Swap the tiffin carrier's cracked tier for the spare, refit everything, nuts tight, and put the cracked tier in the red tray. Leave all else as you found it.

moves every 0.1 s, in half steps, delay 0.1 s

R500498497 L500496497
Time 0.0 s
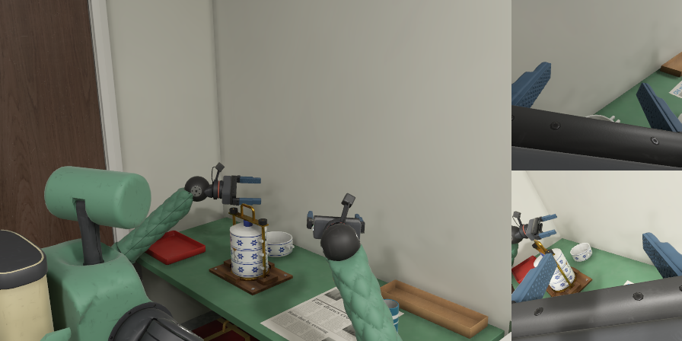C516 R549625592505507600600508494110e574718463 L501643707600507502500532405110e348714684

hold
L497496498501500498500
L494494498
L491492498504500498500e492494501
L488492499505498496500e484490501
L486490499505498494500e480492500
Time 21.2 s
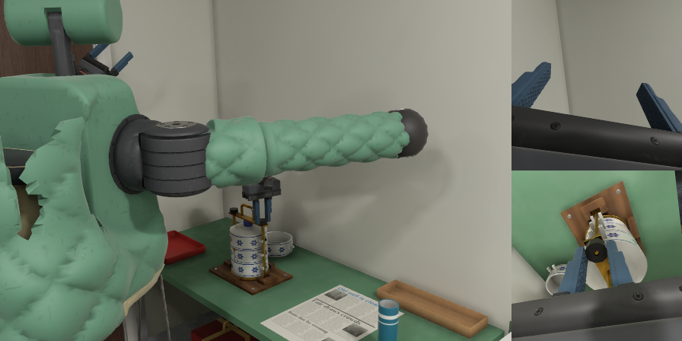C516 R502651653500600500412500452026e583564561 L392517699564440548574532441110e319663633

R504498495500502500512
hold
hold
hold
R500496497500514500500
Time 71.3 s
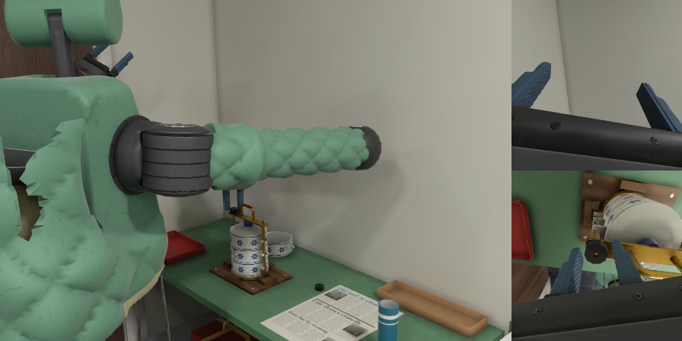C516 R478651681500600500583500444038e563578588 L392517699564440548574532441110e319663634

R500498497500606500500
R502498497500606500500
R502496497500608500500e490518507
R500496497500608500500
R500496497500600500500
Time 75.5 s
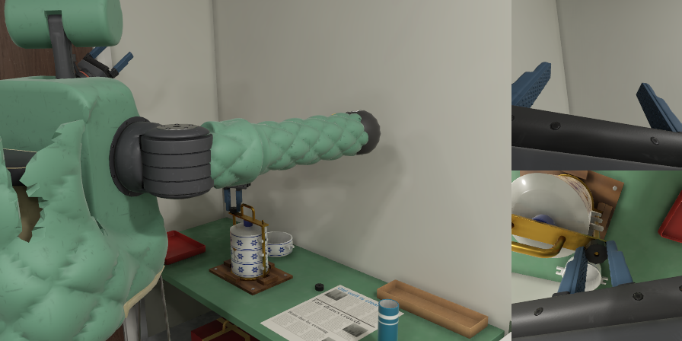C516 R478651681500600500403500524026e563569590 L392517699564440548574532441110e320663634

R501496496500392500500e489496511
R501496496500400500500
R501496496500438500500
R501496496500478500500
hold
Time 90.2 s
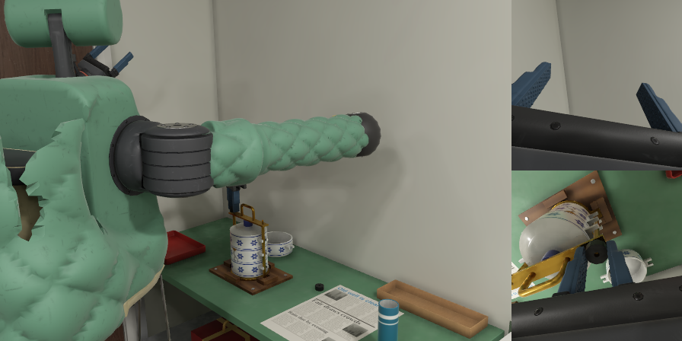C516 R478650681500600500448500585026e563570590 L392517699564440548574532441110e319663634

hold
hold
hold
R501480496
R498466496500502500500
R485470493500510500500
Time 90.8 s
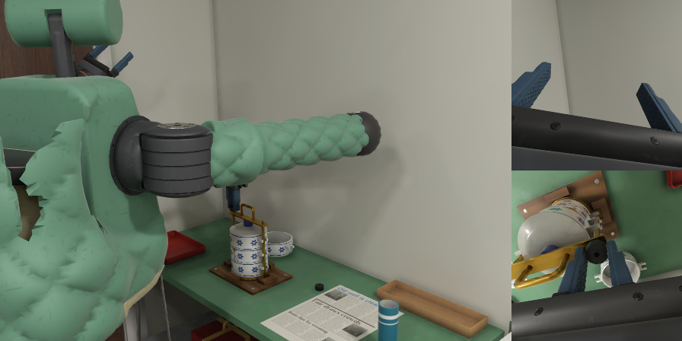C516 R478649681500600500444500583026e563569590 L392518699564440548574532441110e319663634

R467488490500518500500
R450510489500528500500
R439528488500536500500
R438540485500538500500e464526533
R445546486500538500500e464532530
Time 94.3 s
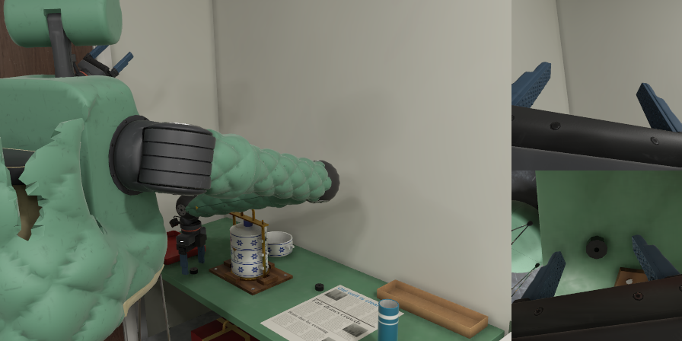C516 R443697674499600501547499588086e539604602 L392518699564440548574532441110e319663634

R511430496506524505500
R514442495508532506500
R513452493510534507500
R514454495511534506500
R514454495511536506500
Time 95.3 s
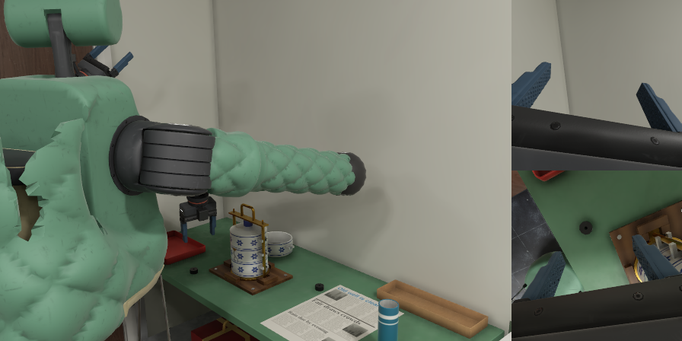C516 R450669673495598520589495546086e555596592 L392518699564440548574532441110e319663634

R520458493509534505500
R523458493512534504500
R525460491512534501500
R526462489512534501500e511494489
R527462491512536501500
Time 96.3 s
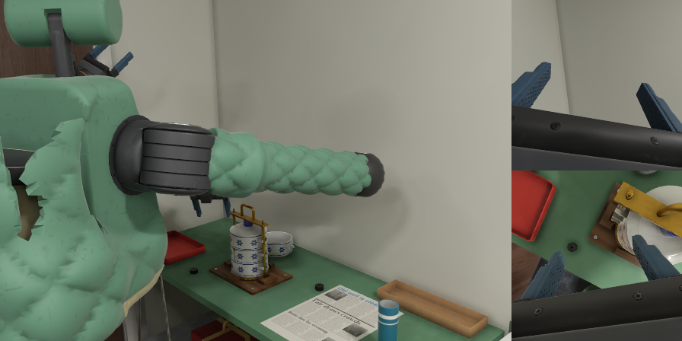C516 R464649669512591539598496479086e564594582 L392517699564440548574532441110e319663633

R537470485511534496500
R539470485509534495500e505494496
R541470483511536496500e505492496
R541470483511536496500
R539470485511534496500
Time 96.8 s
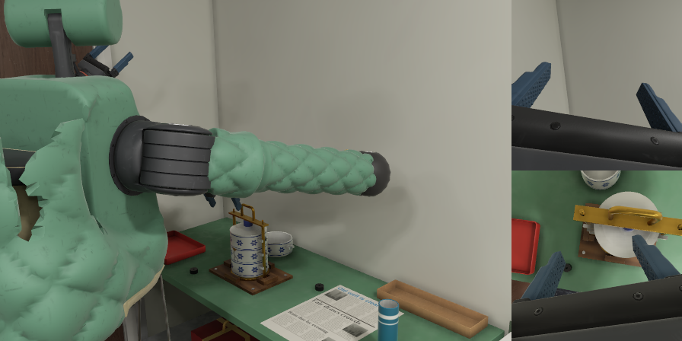C516 R474642666528587542585497448086e567593579 L392518699564440548574532441110e319663634

R539468482511536496500e503490500
R536472482509534495500e505466506
R531476486508526496500e505448509
R521482489505518496500e504458508
Re501482506
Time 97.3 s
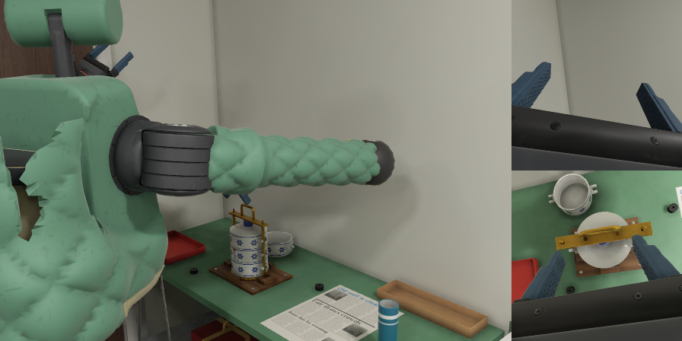C516 R484635662543582539567500426086e569586579 L392517699564440548574532441110e319663633

R502498497500502500500
hold
hold
hold
R508512503
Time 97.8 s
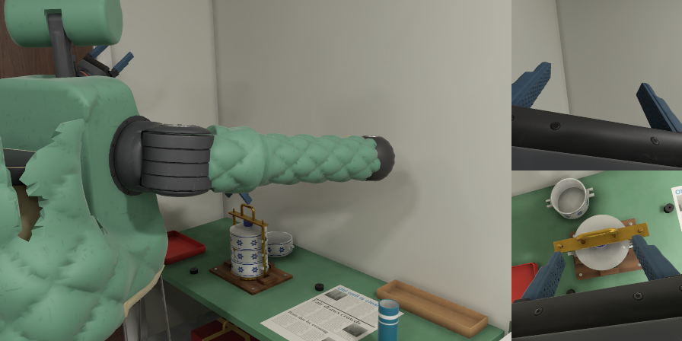C516 R484634662544581538565500424086e570583579 L393517699564440548574532441110e319663634

R515528509
R520540513
R522542514500502500500
R520536513
R515528509
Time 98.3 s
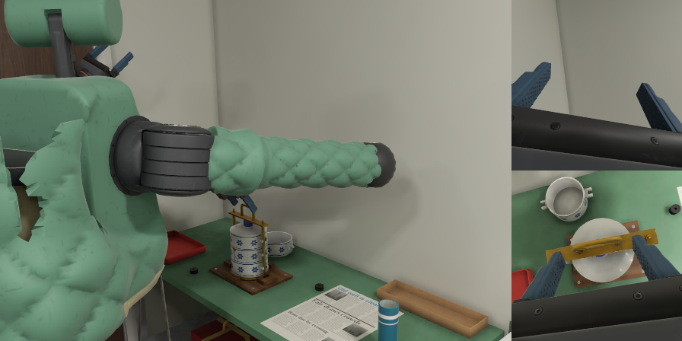C516 R489644666545581537565500424086e570587578 L393517699564440548574532441110e319663634

R511522506
R509518505e496506502
R506508502
hold
hold
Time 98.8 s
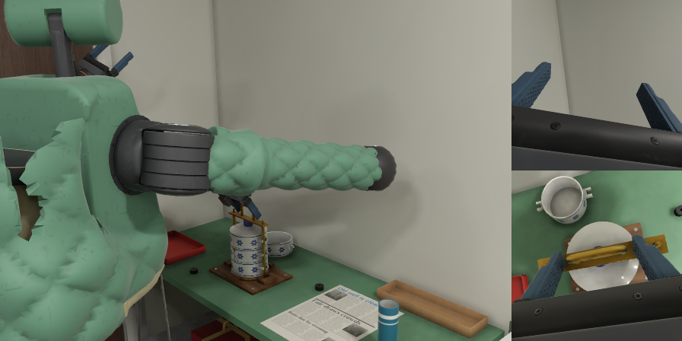C516 R491649668545581537565500424086e570589577 L392517699564440548574532441110e319663633

R500496497502500501460
R500498497502500501460
R502498497500500500460
R502498497501500498490
R502494497501500498490
R500482497500500500490
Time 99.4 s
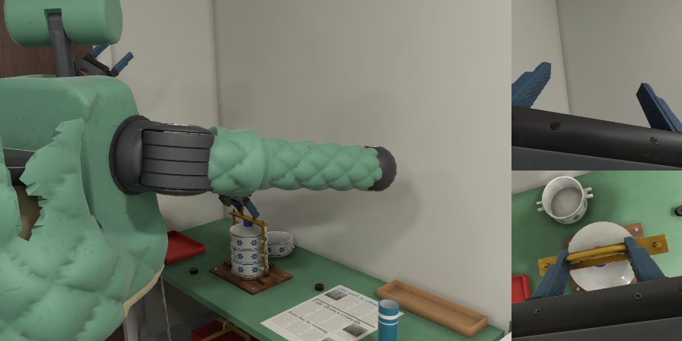C516 R491649668544581538565500424068e570589577 L392517699564440548574532441110e319663633

R500466497
R500456497
R498452493
R489460484
R481474473
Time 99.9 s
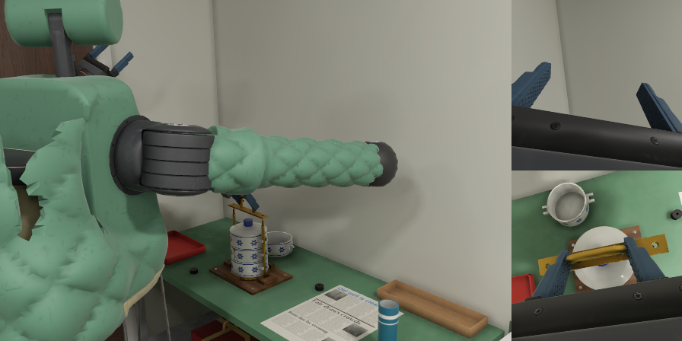C516 R491641668544581538565500424068e571586577 L392517699564440548574532441110e319663633

R467504457e490510510
R455532443e487500517
R448550433e486494522
R447556431498498499500e481492528
R452568438e477500530
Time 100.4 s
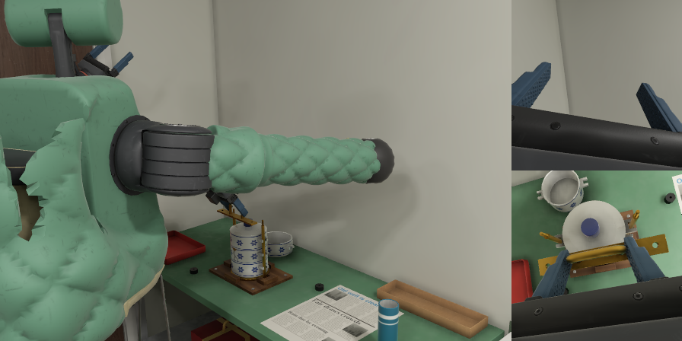C516 R481645656545581538565500424068e569585580 L392517699564440548574532441110e319663633

R460578447e476526522
R472588461499500502500e478552509
R482598474e482562501
R494602485e481560498
R499598494e482554497
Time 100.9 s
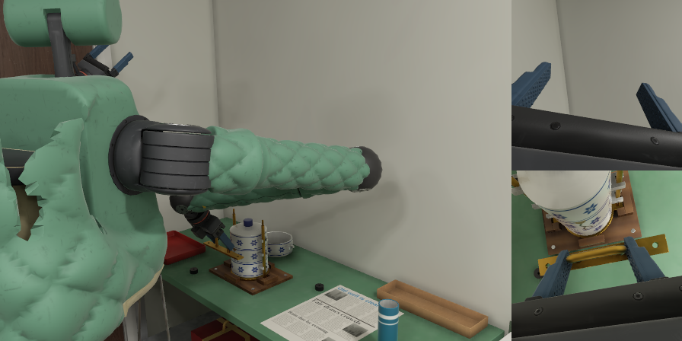C516 R472668644544581538565499424068e563593584 L392518699564440548574532441110e319663634

R500592497e482550497
R498582496e484544498
R500564497
R501548496
R502530497
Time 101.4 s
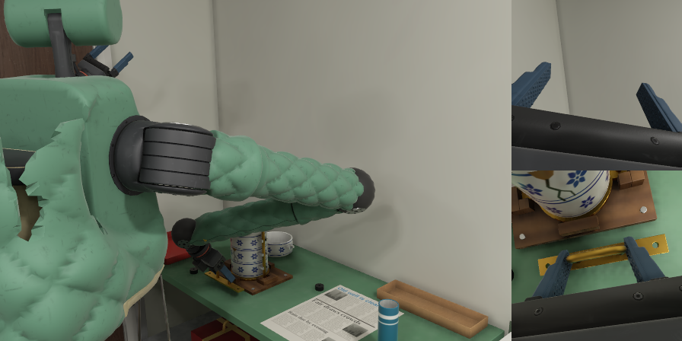C516 R471693643544581538565499424068e559606583 L392518699564440548574532441110e319663634

R500516497
R500506497
hold
hold
R501500498498498499519
hold
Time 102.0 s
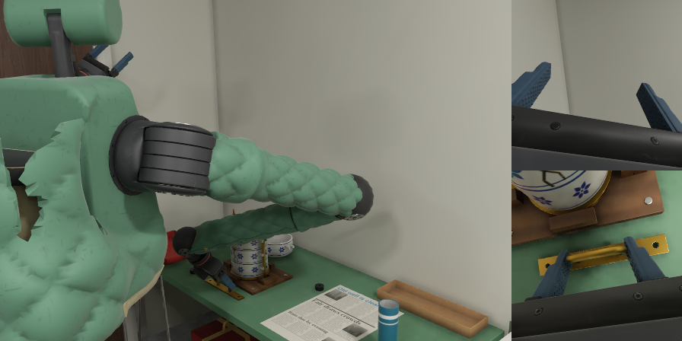C516 R471698643544581538565500424068e558609582 L392517699564440548574532441110e319663634

hold
hold
R498492496
R491476488
R483456482e500484510
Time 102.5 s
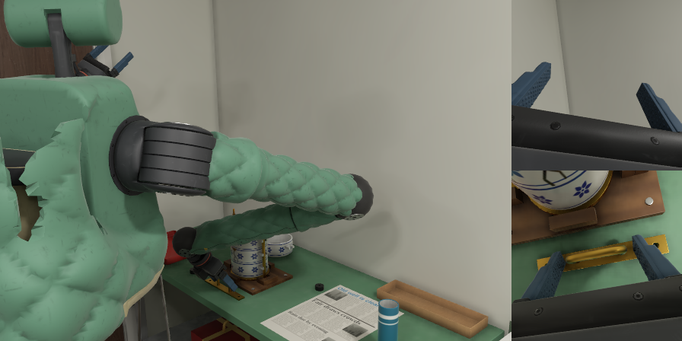C516 R471698643544581538566499425087e558609583 L392518699564440548574532441110e319663634

R482434481500496500500e503470512
R487416487500490500500e513454510
R508406506500478500500e534430496
R530404523500468500500e547412481
R543404533500462500500e556404467
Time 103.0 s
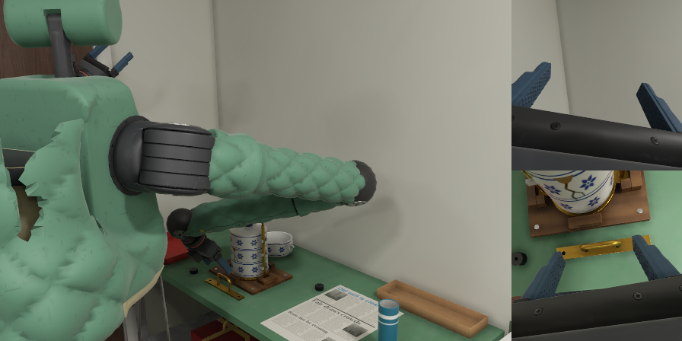C516 R468679641541581542572499431087e561598584 L392518699564440548574532441110e319663634

R544406534500460500500e553404460
R543404536502460501500e555402451
R540408533502462501500e547412448
R542408534500462500500e544420443
R542416534500464500500e538428444
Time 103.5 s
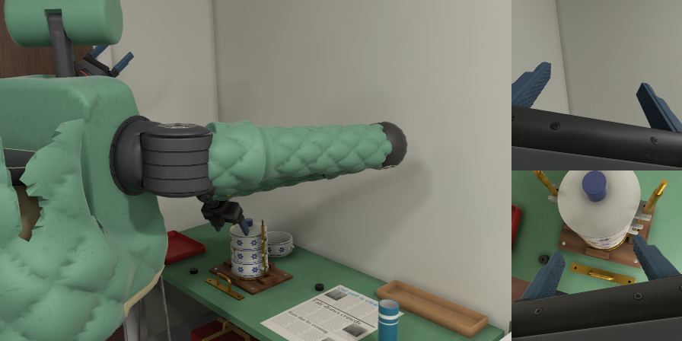C516 R480654651523581554592500462087e576572572 L393517699564440548574532441110e319663633

R540446530502472501500e528452454
R535474524502480501500e518472466
R520490513e511490483
R508496503500496500500
hold
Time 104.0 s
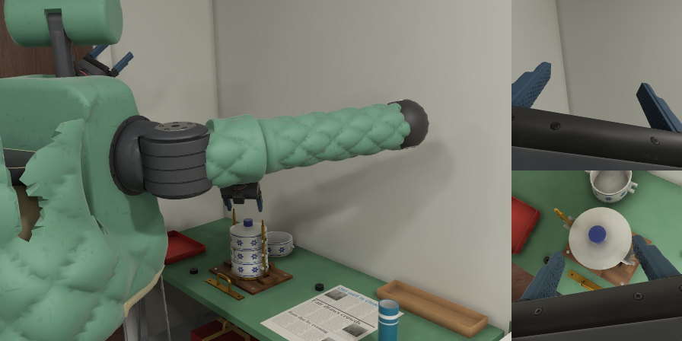C516 R489642659510581558599500484087e584559561 L393517699564440548574532441110e319663633

hold
R501512506500502500462
R502530517
R505542524
R506544525e490524520
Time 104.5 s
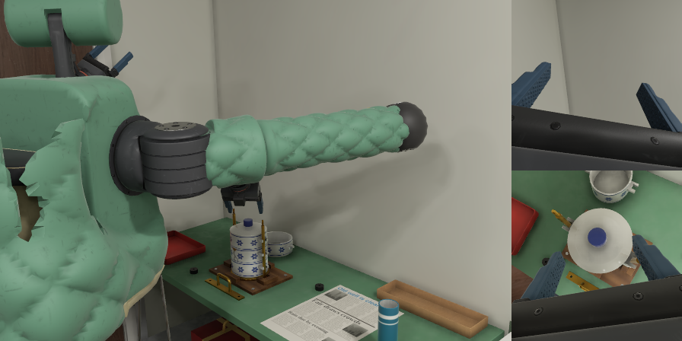C516 R489645661510581558599500484083e583562562 L392517699564440548574532441110e319663633

R504536521
R503528515
R504522511
R504516508
R500508503
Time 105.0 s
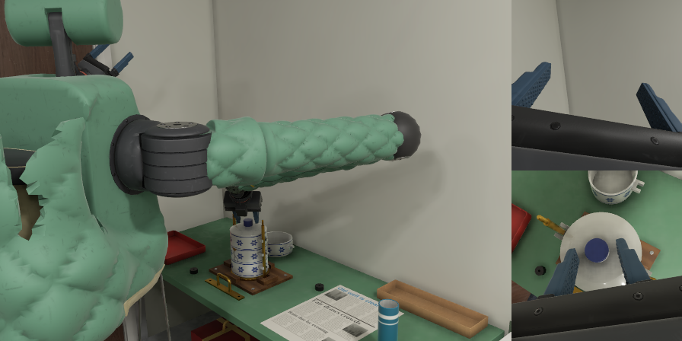C516 R490655667510581558599500484049e581567566 L392518699564440548574532441110e319663633

R500502500
R501498498
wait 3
R502498497500500500460
R502498497500500500460
R500496497500500500460
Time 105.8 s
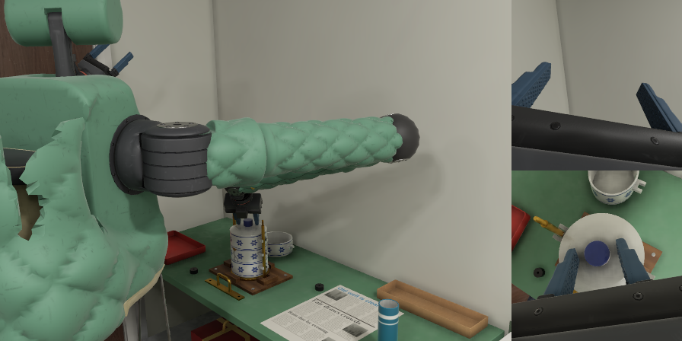C516 R490657668510581558599500484049e580568566 L392517699564440548574532441110e319663633

R500496497502500501464
hold
R501496496500500500500
R501484496
R501462498e499474504
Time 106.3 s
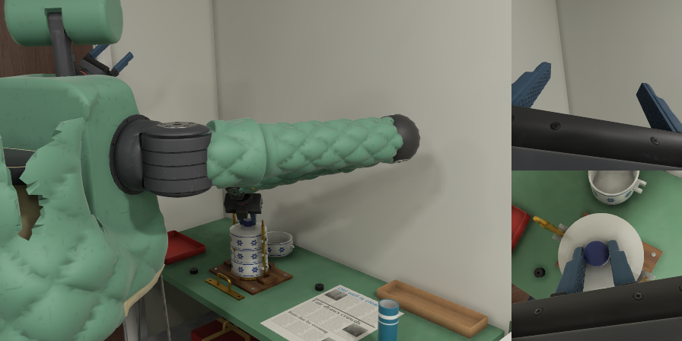C516 R490657668510581558599500484029e580568566 L392517699564440548574532441110e319663633

R502438497
R502418494
R518416483500498500500e516452472 Le500498503
R541428466500494500500e528454444
R565450449500492500500e541466413
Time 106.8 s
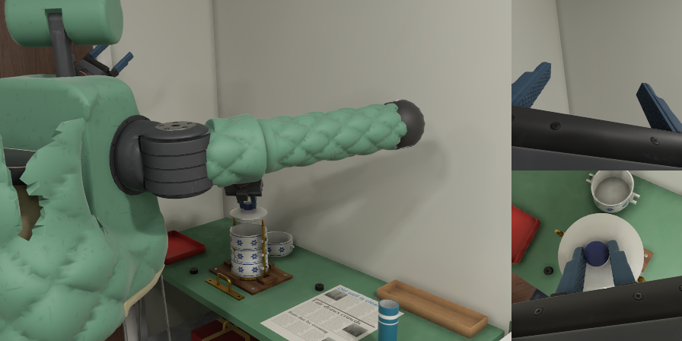C516 R492641667509581558599500484029e583558562 L392518699564440548574532441110e319663633

R580472438500492500500e545484396
R588488431500490500500e543492384
R585502429500488500500e536502384 Le502500501
R575520432500488500500e530514389
R560548432500488500500e521524407
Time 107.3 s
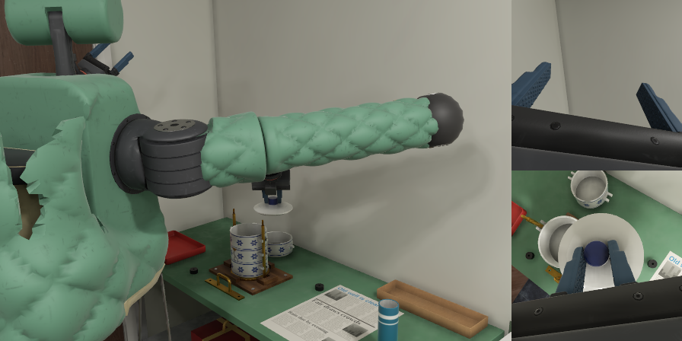C516 R513634651504581558600500493029e594552532 L393517699564440547574532441110e318662633

R535570444500488500500e512532439 Le503498502
R514590455500488500500e509544469
R499604462500490500500e502554491 Le505502506
R490600470501490498500e498552506
R485602471500490500500e495556514
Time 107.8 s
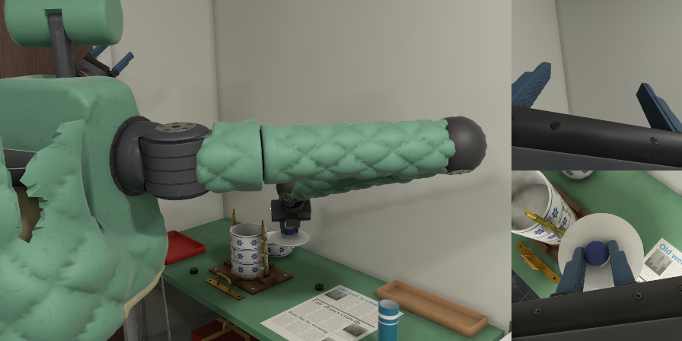C516 R521655637497581558600500505029e598563515 L393517699564440548574532441110e319663633

R482602471500490500500e495558514
R486598472500492500500e491556518
R488594476500494500500e491554518
R492578484500496500500e492550514
R496562492e491554505
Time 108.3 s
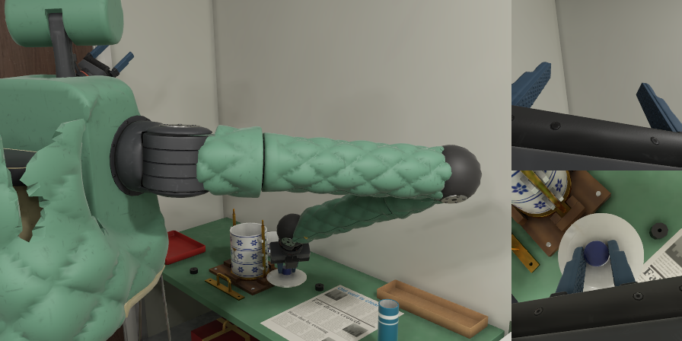C516 R518684630493581558599500513029e597578517 L393517699564440547574532441110e319663633

R498544496e492548501
R497524498
R498510499
hold
R498498499
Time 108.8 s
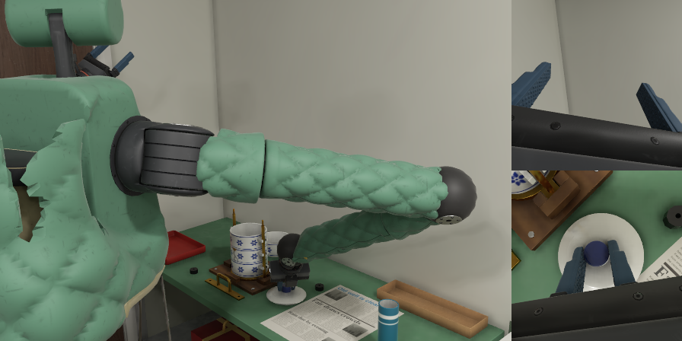C516 R518695629492581558599500513029e595588516 L393517699564440547574532441110e319663633

hold
hold
R498500499500498500519
hold
hold
hold
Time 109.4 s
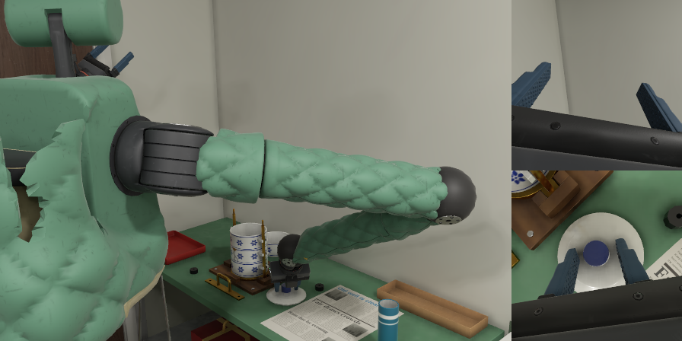C516 R518696629492581558599500514048e595588516 L393517699564440548574532441110e319663633

R499486492
R501470483
R499452474
R493438470500502500500e508468476
R475432481500504500500e504474498
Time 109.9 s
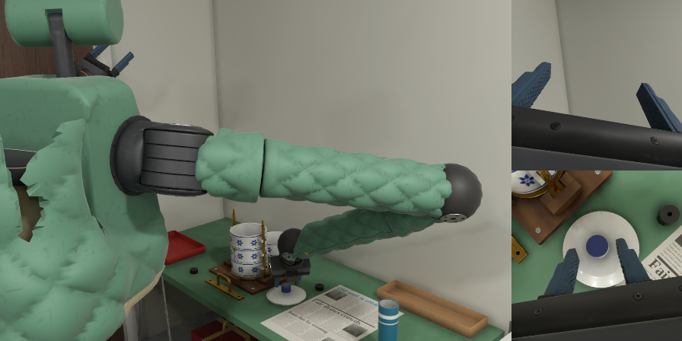C516 R518688625492581558599500514048e596585512 L393517699564440547574532441110e319663633

R451438508500506500500e496492538
R431446530500508500500e491504571
R421448540500510500500e486506590
R417450542500510500500e482506599
R417448542500510500500e475508605
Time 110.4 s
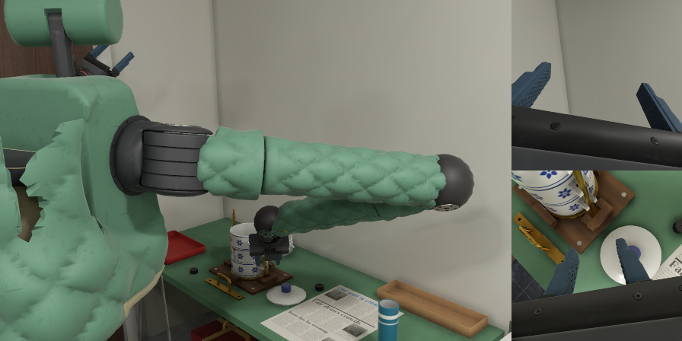C516 R502673630496581558600500507048e595582521 L393517699564440548574532441110e319663633

R423446544500510500500e471506604
R428446551500510500500e468500604
R435446561500510500500e461496606
R445448569500512500500e460492601
R455454571500512500500e459490592
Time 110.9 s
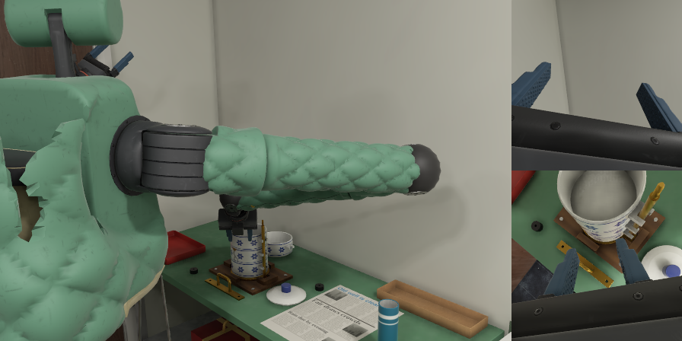C516 R483659645502581558600500497048e587583549 L393517699564440548574532441110e319663633

R464454576500510500500e461484584
R476458567501508498500e467486566
R486470547502506501500e477488543
R495482526e487492523
R498490509e494498511
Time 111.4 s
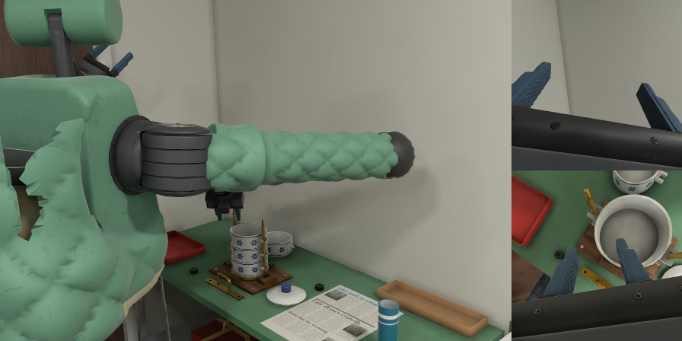C516 R476650663506581558599500489048e578579568 L392518699564440548574532441110e319663633

R501496498501500498500e495504506
hold
hold
hold
hold
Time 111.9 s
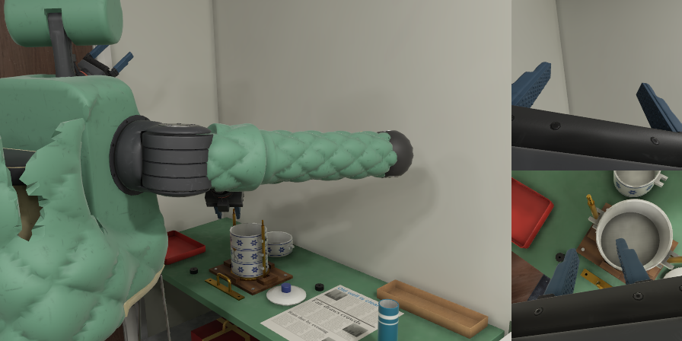C516 R475650664507581558599500489048e578578569 L392517699564440548574532441110e319663633

R501498498
hold
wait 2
R502516504500500500480
R503536512
R504552518
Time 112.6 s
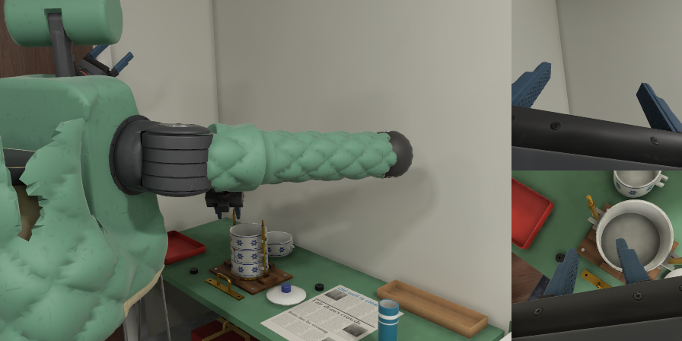C516 R476651664506581558599500489048e577579569 L392517699564440548574532441110e319663633

R504554521500502500500e483534515
R504550518e486526515
R502540514e486526512
R501532508e490524507
R502520504e492514507
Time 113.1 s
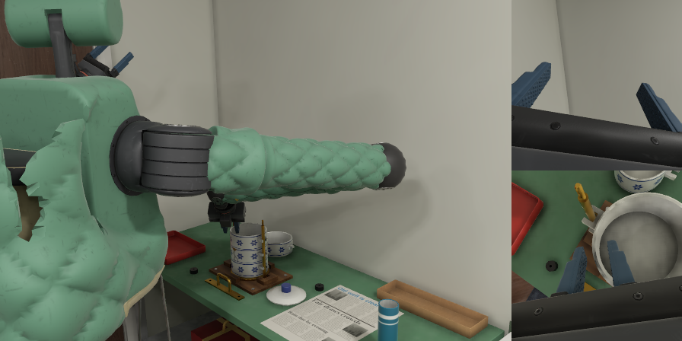C516 R476665670507581558599500488028e574587572 L392518699564440548574532441110e319663633

R500512500
R501502498
hold
hold
R500498497500500500472
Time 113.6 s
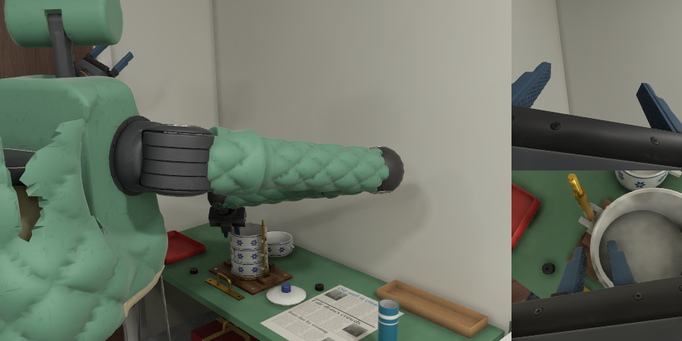C516 R477669671507581558599500488028e574589572 L392517699564440548574532441110e319663634

hold
hold
hold
R501494496
R501476496
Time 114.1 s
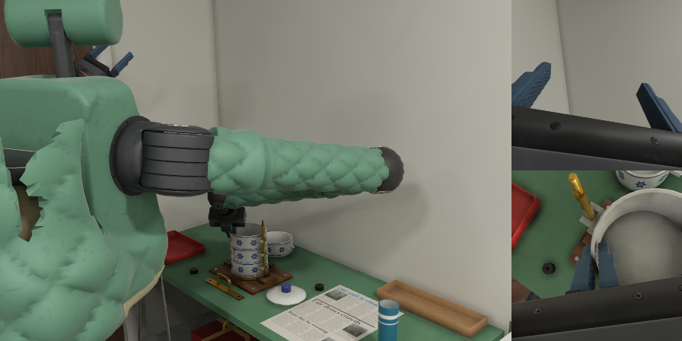C516 R476669671507581558599500488007e574589572 L392517699564440548574532441110e319663634

R500454497
R500436497e505462506
R501428496e505456506
R501424496e504462505
R502426497e506462502
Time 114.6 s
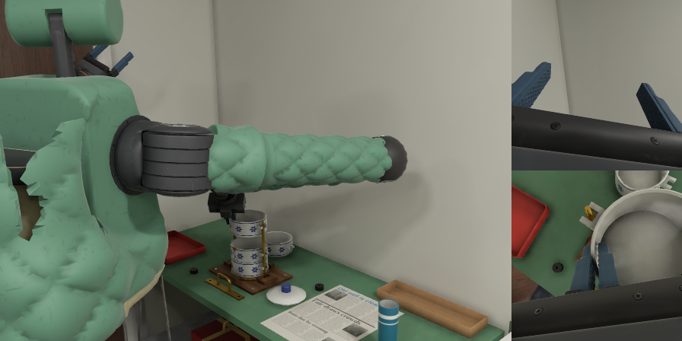C516 R476655671506581558599500488007e575582572 L392517699564440548574532441110e319663633

R506426502e506460502
R514432508e506462499
R531458519e506472495
R552486535e509488489
R567516547e506506489
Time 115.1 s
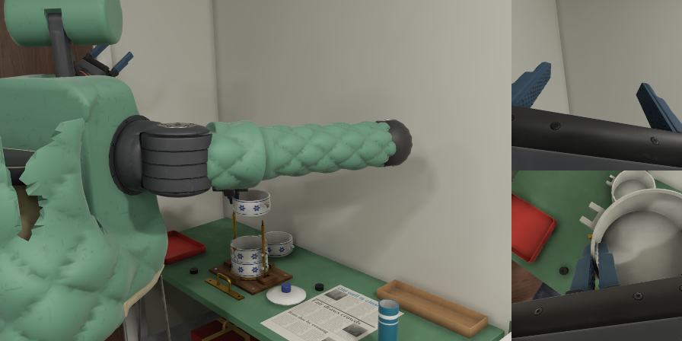C516 R481641675507581558599500488007e577572571 L392517699564440548574532441110e319663633

R574530552e505512491
R578538553e502516494
R579540551501500498500e501516496
R578546540e501518496
R579552528501500498500
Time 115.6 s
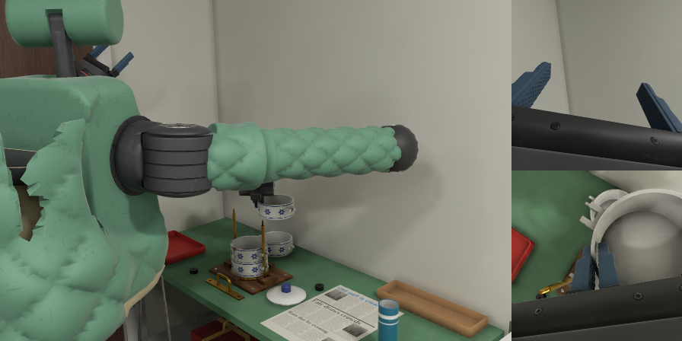C516 R501651690506581558599501489007e580574567 L393517699564440548574532441110e319663633

R578560507
R573566483
R563570460e512534464
R556570447e514530458
R552570439e514532455
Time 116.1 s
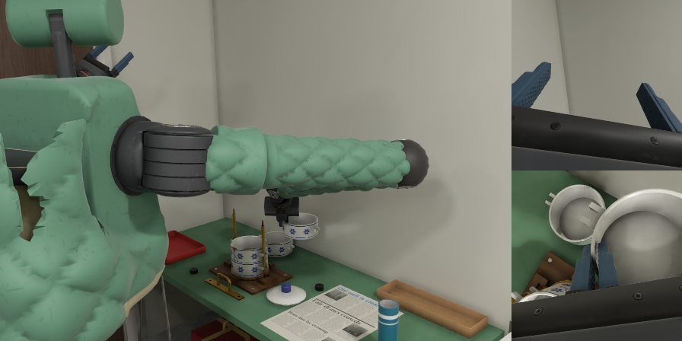C516 R521670688506581558599501489007e583582558 L393517699564440548574532441110e319663634

R545570439e512534459
R537570448500500497500e506534469
R525566464e499532484
R513558480
R502546491
